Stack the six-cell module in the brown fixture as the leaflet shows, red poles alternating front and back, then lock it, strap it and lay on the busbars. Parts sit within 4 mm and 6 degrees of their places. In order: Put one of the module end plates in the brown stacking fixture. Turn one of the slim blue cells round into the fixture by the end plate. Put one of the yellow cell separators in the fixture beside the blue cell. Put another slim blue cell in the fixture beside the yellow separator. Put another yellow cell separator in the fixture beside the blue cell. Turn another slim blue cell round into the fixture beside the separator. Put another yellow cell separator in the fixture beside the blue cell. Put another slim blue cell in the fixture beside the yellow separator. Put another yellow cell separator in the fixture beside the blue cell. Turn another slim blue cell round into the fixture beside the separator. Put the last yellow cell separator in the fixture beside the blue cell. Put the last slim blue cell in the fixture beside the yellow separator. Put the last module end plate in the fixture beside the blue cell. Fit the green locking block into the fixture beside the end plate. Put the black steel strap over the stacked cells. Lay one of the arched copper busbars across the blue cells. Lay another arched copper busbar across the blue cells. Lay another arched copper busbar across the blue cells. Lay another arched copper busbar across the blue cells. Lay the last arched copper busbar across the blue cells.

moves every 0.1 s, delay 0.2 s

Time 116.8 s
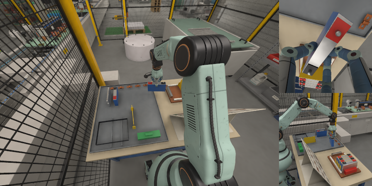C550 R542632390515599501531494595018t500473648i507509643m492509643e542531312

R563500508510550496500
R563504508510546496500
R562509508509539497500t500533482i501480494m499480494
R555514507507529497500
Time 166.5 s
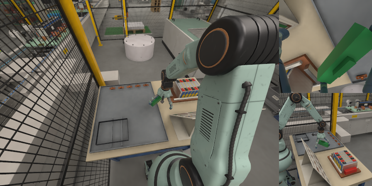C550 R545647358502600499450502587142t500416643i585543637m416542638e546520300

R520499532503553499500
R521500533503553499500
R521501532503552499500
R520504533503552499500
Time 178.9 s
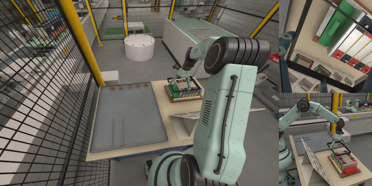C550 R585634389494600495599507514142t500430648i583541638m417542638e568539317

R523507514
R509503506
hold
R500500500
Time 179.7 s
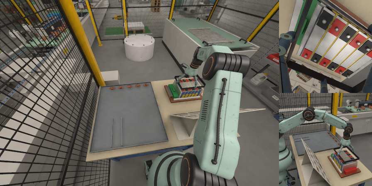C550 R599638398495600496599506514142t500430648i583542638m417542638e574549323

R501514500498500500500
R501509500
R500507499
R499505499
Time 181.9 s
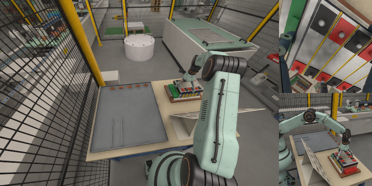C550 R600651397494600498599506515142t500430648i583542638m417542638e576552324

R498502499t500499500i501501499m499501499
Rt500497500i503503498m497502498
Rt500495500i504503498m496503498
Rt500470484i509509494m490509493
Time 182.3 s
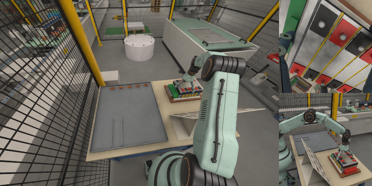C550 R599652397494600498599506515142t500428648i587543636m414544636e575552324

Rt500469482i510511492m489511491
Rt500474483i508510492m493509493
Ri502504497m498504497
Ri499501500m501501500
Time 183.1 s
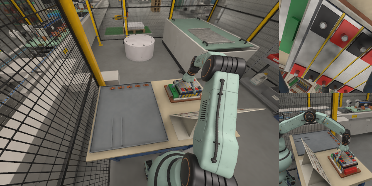C550 R599652396494600498599506515142t500393629i595555629m407554630e575552324

R500474500
R500471500
R500474500
R497481502501496500500t500512509i489494508m511493508
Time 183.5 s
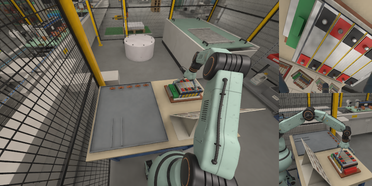C550 R599642396494600498599506515142t500393629i593554630m407554631e574547322

R492491503501489498500t500512510
R483496506501476495500t500513510i489494508m511494508
R473497511502461492500t500511508i492495506m510495507
R466499514502451491500t500511507i489493508m510494508
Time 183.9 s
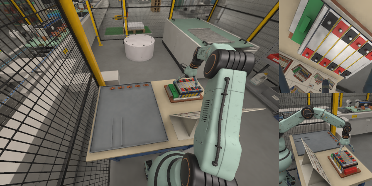C550 R596636398498600499594502533142t500404638i584549637m417548638e571545321

R463502515500447489500t500510506i490494507m510494507
R463507515498446488500t500509504i490494506m510494505
R463513515496446488500t500507502i490495503m511494502
R463518515493446487500t500506501i491495501m509495501
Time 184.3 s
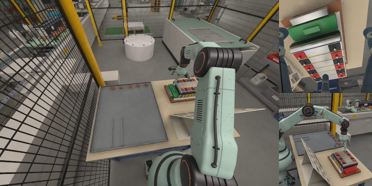C550 R581637404513599503544491590142t500417645i573542645m428542646e560544322

R463521514491447487500t500505500i489494500m511494500
R463522515489447486500t500505500i490494500m510494500
R463522515488448486500t500510500i490494500m510494500
R463522515486449485500t500510500i489494500m510494500
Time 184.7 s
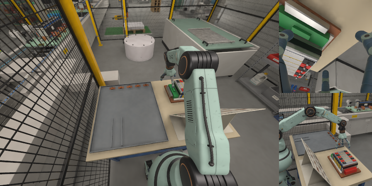C550 R565646411528596507464504593126t500424646i560535646m441534647e548551327

R464520514484450484500t500509500i489494500m510494500
R463519515481450484500t500508500i489494500m510494500
R464516514480453484500t500508500i489494500m510494500
R471513511483462486500t500509500i490494500m510494500
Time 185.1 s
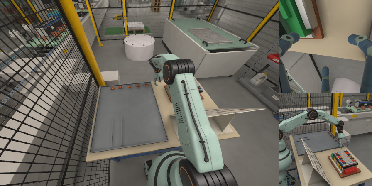C550 R550654418543590511415536538100t500436647i548528646m453527647e535564332

R479509508488473490500t500509500i490494500m510494500
R489505505493485495500t500510500i490494500m510494500
R497502502t500510500i490494500m510494500
R500501500500499499500t500510500i490494500m510494500
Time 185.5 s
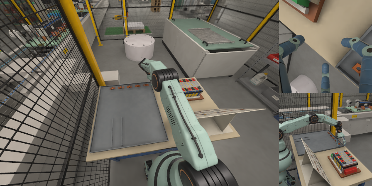C550 R541658421551585513415552494078t500446647i538522647m463522647e528573334

R500500500t500512500i496497500m505497500
Rt500512500i496497500m504498500
Rt500512500m502499500 B500501500
Rt500502499i495497499m505497499 B500506500
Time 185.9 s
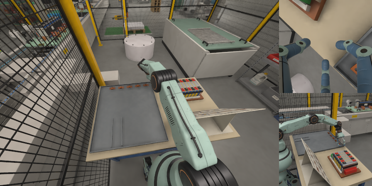C550 R540658422552584514416553491053t500461647i528516647m472516647e527575334

Rt500510497i484491494m515491494 B500514500
Rt500502500i498499500m502499500 B500522499
Rt500510498i492495497m508495497 B501527499
Rt500500502i508505503m492505503 B501530499
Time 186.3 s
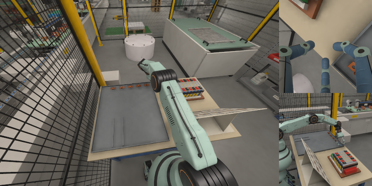C550 R540658422552584514416553491034t500469645i519511644m481511644e528575334

B501531500
B500528500
B500523499
B500516499
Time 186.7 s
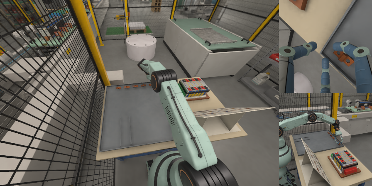C550 R540658422552584514416553492042t500471647i525514646m475514646e528575334

B501508500
hold
hold
hold
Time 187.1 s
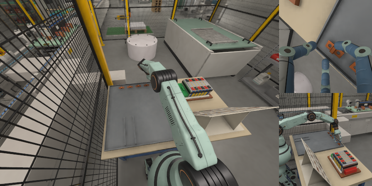C550 R540658422552584514416553492044t500470647i526515647m474515647e528575334

hold
hold
hold
hold
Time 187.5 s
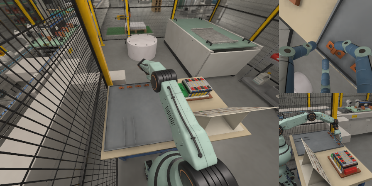C550 R540658422552584514416553492044t500470647i526515647m474515647e528575334

R500506501
R500512503
R500515503
R500514501t500506500i495497500m505497500
R500511500i491495500m509495500
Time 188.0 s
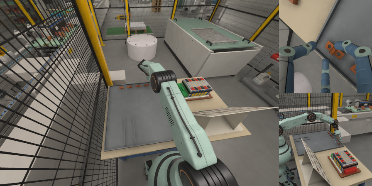C550 R540662423552584514416553492044t500470647i526515647m474515647e527579335

R500507500t500506500m506496500
R500503500t500506500i495497500m505497500
Rt500503499i498499499m503498499
Rt500505498i495497498m506497498
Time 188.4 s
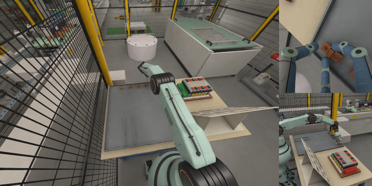C550 R540666423552584514416553492029t500477647i518511647m481511647e527581336

Rm506497497
Rt500504499i494497498m506497498
hold
hold
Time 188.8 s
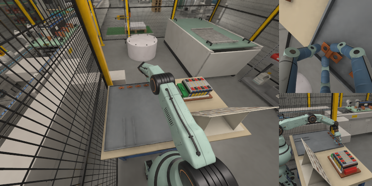C550 R540666423552584514416553492022t500482645i517509646m483509646e527581336

hold
R500492500t500497502i499502501m501502501
R502481500
R508466499
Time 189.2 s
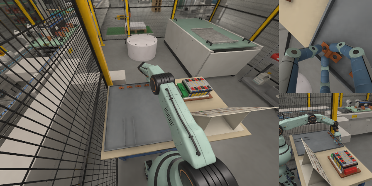C550 R540665423552584514416553491020t500484645i517508646m483508646e527580335

R517456499t500499500
R531451498m502500499
R544454498i497499499m503500499
R556466497
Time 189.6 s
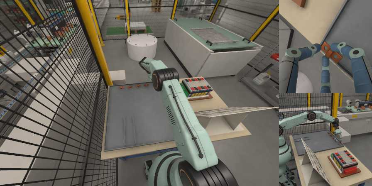C550 R546650422552584514416553492025t500481647i518511648m482510648e532566333

R564480496i497499498
R569489496m503499498
R568492497i496499498
R568493497500501500500
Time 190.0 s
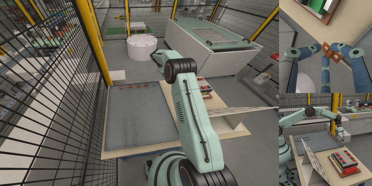C550 R571637421552585514416553491024t500481646i518510647m482511647e545555330

R568493496m503499499
R569493496
R568493496i496499498
R568496496i496498498m504498499
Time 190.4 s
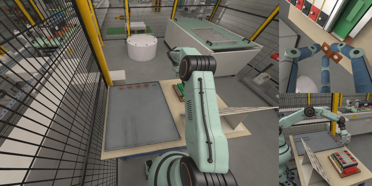C550 R597634419551585513415553492024t500481646i518510647m483510646e556554329

R567499497
R564505497i496499499
R557509497
R541509498i495499499m505499498
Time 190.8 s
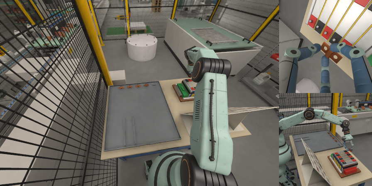C550 R630633417551585513415552492023t500481646i517509646m482509647e575560329

R526506498
R512503499
Rm505500499
hold
